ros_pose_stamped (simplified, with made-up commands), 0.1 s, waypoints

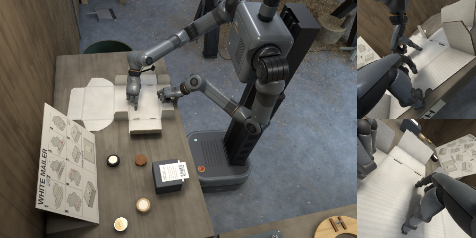R 575 -32 15, 2 2 -100, 23 97 2, 68, tips 17 -12 122, 29 102 125, 6 44 75, -13 41 67. L 413 -20 14, 20 -3 -98, -97 10 -20, 25, tips 17 -18 108, 26 -74 109, 6 -44 75, -13 -40 66. Base. Camera 580 927 1105, -16 -59 -79, -99 13 10
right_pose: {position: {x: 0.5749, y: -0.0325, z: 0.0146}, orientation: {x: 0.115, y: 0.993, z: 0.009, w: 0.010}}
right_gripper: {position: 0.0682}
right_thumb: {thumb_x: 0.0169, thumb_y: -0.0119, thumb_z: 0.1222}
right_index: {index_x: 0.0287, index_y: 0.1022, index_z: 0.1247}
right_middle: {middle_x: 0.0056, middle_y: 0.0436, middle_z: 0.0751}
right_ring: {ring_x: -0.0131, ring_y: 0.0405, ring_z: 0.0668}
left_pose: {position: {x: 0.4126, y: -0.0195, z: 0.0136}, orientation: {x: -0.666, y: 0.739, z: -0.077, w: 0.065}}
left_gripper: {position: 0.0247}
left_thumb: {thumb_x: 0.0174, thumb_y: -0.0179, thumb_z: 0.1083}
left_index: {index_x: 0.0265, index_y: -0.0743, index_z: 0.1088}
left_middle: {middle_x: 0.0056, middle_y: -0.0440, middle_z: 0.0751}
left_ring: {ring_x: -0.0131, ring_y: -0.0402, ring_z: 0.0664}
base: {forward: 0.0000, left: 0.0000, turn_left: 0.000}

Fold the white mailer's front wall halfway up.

right_pose: {position: {x: 0.5698, y: -0.0347, z: -0.0048}, orientation: {x: 0.113, y: 0.994, z: 0.008, w: 0.003}}
right_gripper: {position: 0.0538}
right_thumb: {thumb_x: 0.0238, thumb_y: 0.0066, thumb_z: 0.1261}
right_index: {index_x: 0.0276, index_y: 0.0882, index_z: 0.1272}
right_middle: {middle_x: 0.0056, middle_y: 0.0442, middle_z: 0.0746}
right_ring: {ring_x: -0.0130, ring_y: 0.0398, ring_z: 0.0663}
left_pose: {position: {x: 0.3907, y: -0.0194, z: 0.0091}, orientation: {x: -0.662, y: 0.743, z: -0.074, w: 0.066}}
left_gripper: {position: 0.0249}
left_thumb: {thumb_x: 0.0174, thumb_y: -0.0179, thumb_z: 0.1072}
left_index: {index_x: 0.0264, index_y: -0.0747, index_z: 0.1090}
left_middle: {middle_x: 0.0056, middle_y: -0.0442, middle_z: 0.0745}
left_ring: {ring_x: -0.0131, ring_y: -0.0402, ring_z: 0.0661}
